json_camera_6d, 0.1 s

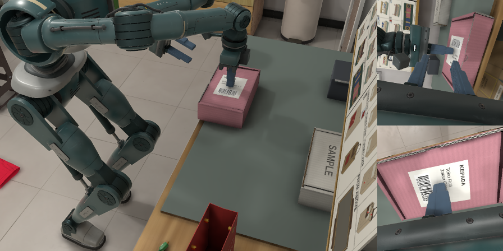R 122 -127 1289, -1 74 67, 34 -63 70, 0. L 1 -211 1280, 83 52 -21, -21 63 75, 40. Base. Camera 851, 0 -75 -67
{"right": {"position": [0.122, -0.127, 1.289], "rotation": [-0.942, -0.229, 0.246, 0.336, -0.629, 0.701], "gripper": 0.000}, "left": {"position": [0.001, -0.211, 1.280], "rotation": [-0.521, 0.573, -0.633, -0.214, 0.631, 0.746], "gripper": 0.040}, "base": [0.000, 0.000, 0.000]}

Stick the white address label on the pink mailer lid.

{"right": {"position": [0.114, -0.113, 1.273], "rotation": [-0.942, -0.230, 0.245, 0.336, -0.630, 0.701], "gripper": 0.000}, "left": {"position": [0.000, -0.211, 1.279], "rotation": [-0.521, 0.573, -0.633, -0.213, 0.631, 0.746], "gripper": 0.040}, "base": [0.000, 0.000, 0.000]}
